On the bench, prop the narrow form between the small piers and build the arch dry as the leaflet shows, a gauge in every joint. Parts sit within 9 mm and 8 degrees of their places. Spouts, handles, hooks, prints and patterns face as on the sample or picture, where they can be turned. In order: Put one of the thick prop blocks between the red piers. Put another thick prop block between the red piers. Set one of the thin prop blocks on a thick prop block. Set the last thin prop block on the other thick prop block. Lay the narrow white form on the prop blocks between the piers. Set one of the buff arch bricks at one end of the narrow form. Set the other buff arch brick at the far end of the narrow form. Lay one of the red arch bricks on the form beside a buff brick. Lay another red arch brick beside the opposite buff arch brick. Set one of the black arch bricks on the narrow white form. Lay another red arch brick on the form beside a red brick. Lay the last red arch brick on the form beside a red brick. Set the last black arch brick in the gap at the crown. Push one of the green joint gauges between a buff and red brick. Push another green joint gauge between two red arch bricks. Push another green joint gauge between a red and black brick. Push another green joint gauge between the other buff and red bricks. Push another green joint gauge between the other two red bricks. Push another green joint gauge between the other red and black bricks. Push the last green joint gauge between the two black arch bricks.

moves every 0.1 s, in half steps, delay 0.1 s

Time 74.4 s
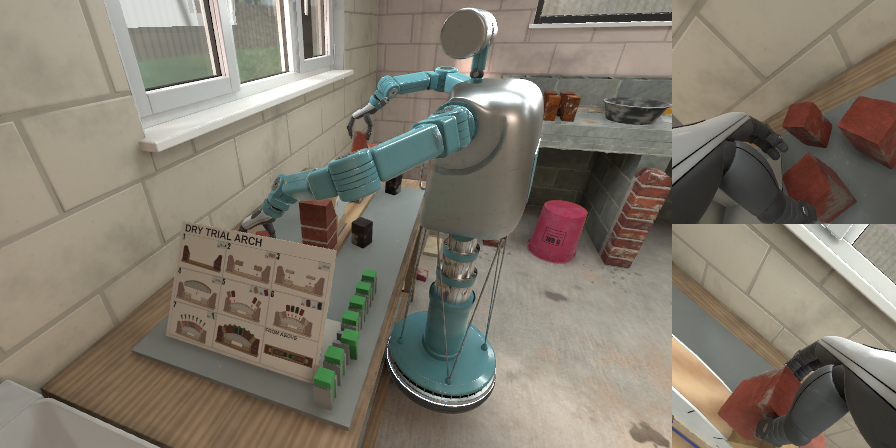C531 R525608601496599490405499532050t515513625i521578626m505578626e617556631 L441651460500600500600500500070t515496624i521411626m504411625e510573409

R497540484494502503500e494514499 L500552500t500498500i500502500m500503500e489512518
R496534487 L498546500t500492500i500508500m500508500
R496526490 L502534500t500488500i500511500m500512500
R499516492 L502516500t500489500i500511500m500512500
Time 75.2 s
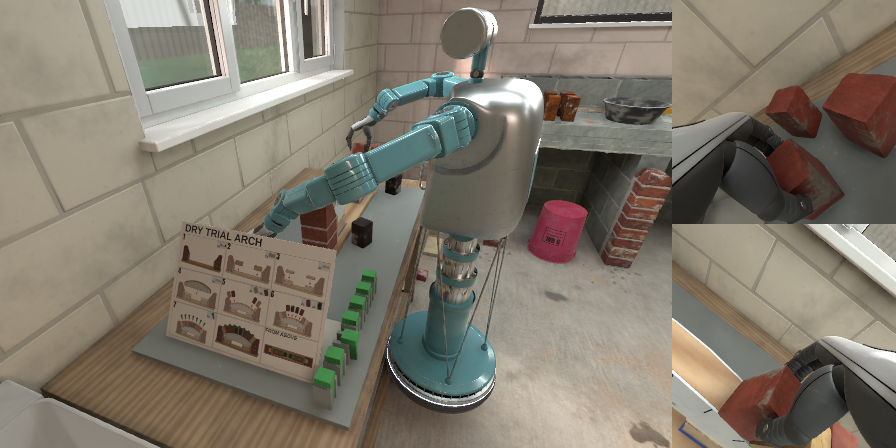C531 R524617598494599488406499533052t515511625i521579626m505579626e615561631 L440661460500600500600500500052t516487624i521420625m504420625e508576413

Rt500499500i500502500m500502500 Lt503461489i499526494m501515496
Rt500499500i500502500m500503500 Lt503460488i499528493m500517496
R500496500t500496500i500506500m500506500
R501484506t501491500i500510500m500510500
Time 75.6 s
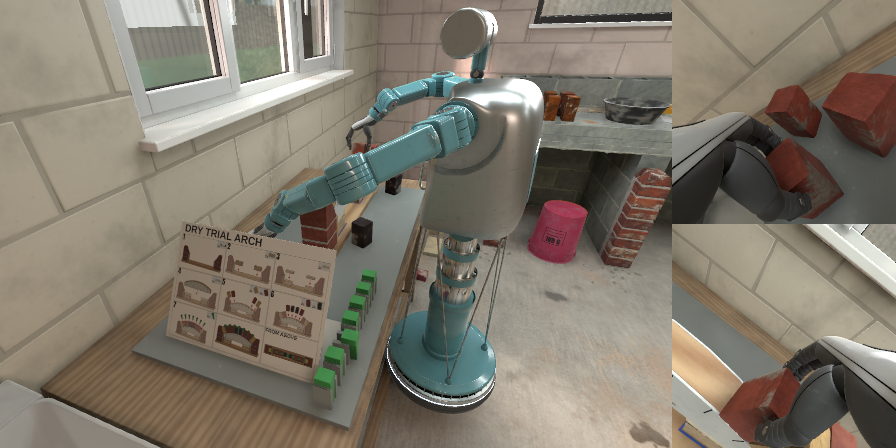C531 R524617598494599488406499533058t514509625i521581626m505582626e615560631 L440661460500600500600500500050t516485624i521421625m504421625e508576413

R504468511t501494500i500508500m500508500 L500498500t502463489i499526494m500516496
R512444520500502500500t501497500 L500482500t502466491i499524495m500515496
R517426528502504500500t500501500 L500458500t501469493i500522496m501514497
R532430531502504500500 L501422506504502501500t501471493i500520496m501513497
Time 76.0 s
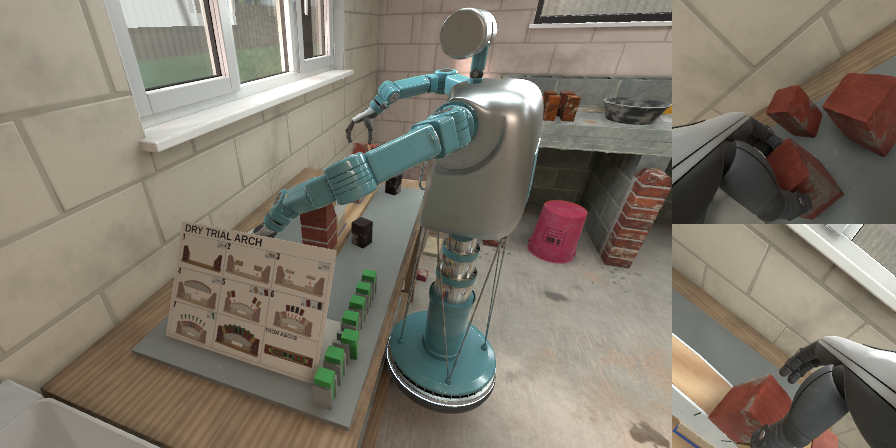C531 R526606602494599488406498534071t515503625i521589626m505590626e619556631 L441657460500600500600500500050t516486624i521421625m504421625e509574411

R550450534502506498500e552476505 L504396513506506501500t501473494i500519496m501512497
R570486531504510497500 L509388527508508501500t501474495i499517497m500511498
R582516529504514497500 L515392538508508499500t501475495
R589536525504514497500 L521402551510510498500i499516497
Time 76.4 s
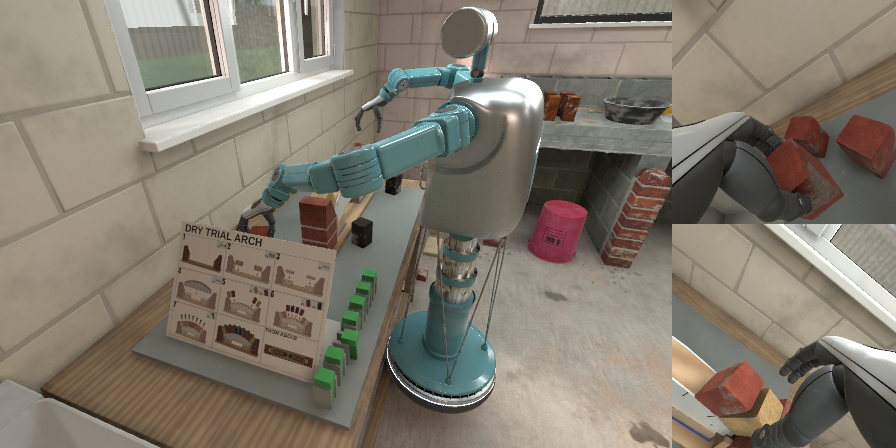C531 R540601609494599491409499541070t515504625i521589626m505590626e633555632 L443636465500600505600500495051t515487624i521422625m504421626e512568406

R591542525506516497500 L523408565512512500500
R589548523505516495500 L529416574512512500500t502472494i500518497m500511497
R581552521505516495500 L533424578512512498500t502470494i500519497m500512497
R565570515505516495500 L541428576512512498500t502469493i500519496
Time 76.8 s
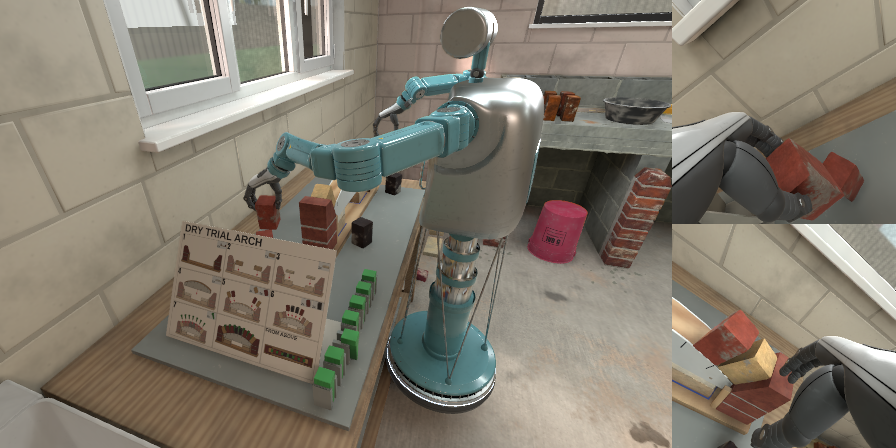C531 R559611614496600495414499551070t515504625i521589626m505590626e651560631 L449618480502599514599500486050t515487624i521422625m504421626e511565407

R547586512503516495500 L550428571514514498500
R530596507503514495500 L559428561514514498500t502470493e495480507
R519600505504514497500 L568428551513512496500e500478500
R511598502504512497500 L576428540511512496500e505482493
